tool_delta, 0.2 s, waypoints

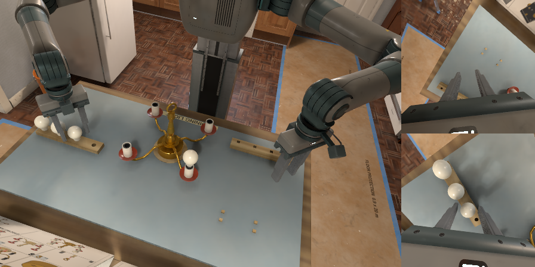R -345 694 607, 0 100 0, 83 0 56, 62. L 289 587 419, 0 100 0, -89 0 -45, 44. Base. Camera 757, 8 73 68, 99 -10 0

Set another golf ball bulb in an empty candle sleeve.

R500500500500499500477 L500500500499500500500 B500500500
